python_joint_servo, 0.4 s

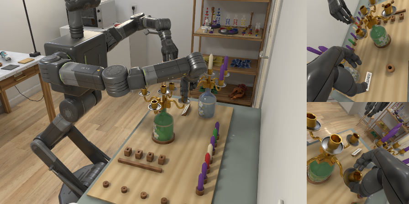R joints 93 10 -77 43 119 -92 -72, 551 -16 1027, -6 0 -100, -35 94 3, 36, tips 15 21 124, 23 72 126, 6 72 126, -10 40 66, -22 39 60. L joints 136 78 -120 124 108 -59 -7, 379 259 1056, 0 0 -100, -64 77 0, 45, tips 15 -16 124, 24 -76 125, 6 -77 125, -10 -40 66, -22 -39 59. Torso joints 286. Base. Camera 805 -1046 1571, -32 82 -48, 93 36 -2
right.servo_j([1.628, 0.168, -1.348, 0.754, 2.081, -1.604, -1.265])
right.gripper.move(0.036)
right.move_thumb(0.015, 0.021, 0.124)
right.move_index(0.023, 0.072, 0.126)
right.move_middle(0.006, 0.072, 0.126)
right.move_ring(-0.010, 0.040, 0.066)
right.move_little(-0.022, 0.039, 0.060)
left.servo_j([2.366, 1.364, -2.086, 2.158, 1.885, -1.036, -0.125])
left.gripper.move(0.045)
left.move_thumb(0.015, -0.016, 0.124)
left.move_index(0.024, -0.076, 0.125)
left.move_middle(0.006, -0.077, 0.125)
left.move_ring(-0.010, -0.040, 0.066)
left.move_little(-0.022, -0.039, 0.059)
torso.move(0.286)
base.move(0.000, 0.000, 0.000)

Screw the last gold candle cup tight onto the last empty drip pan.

right.servo_j([1.629, 0.168, -1.350, 0.755, 2.077, -1.602, -1.264])
right.move_ring(-0.010, 0.040, 0.065)
right.move_little(-0.021, 0.039, 0.060)
left.servo_j([2.366, 1.363, -2.086, 2.157, 1.885, -1.035, -0.126])
left.move_ring(-0.010, -0.040, 0.065)
left.move_little(-0.021, -0.039, 0.059)
